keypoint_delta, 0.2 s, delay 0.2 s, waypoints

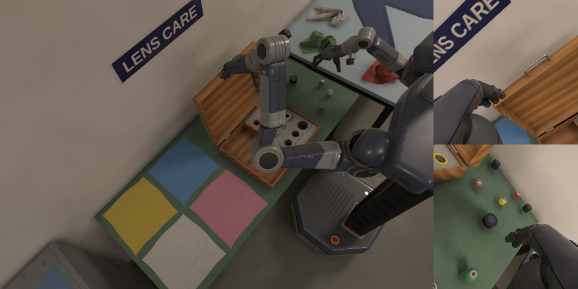R 423 1092 992, 5 100 7, -92 2 40, 96, tips 15 -12 123, 23 106 124, 6 106 125, -10 40 66, -21 39 60. L 12 738 641, 0 100 0, 75 0 -66, 96, tips 15 12 123, 21 -106 124, 4 -106 125, -13 -107 122, -28 -104 102. Base. Camera 1224, -9 87 48, 99 11 0

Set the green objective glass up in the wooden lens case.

R502499502487502481491499489t500500500i500500500r499500500l501499500 L499500500 B500500500
